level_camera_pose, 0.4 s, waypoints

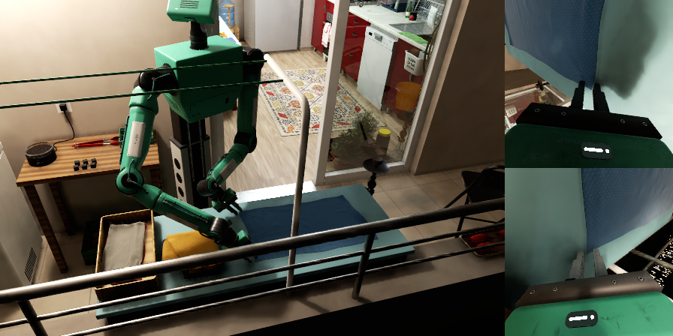R 7 1190 1053, 63 78 2, 74 -61 29, 18. L -60 1188 1334, 60 78 15, -76 62 -17, 17. Base. Camera 2013, 0 58 82, 100 -1 0
R502798513563578502574439529018 L485797583560578515424562483017 B500500500

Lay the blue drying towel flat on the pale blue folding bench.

R500793513543590498587459527022 L483793583542590510412543480020
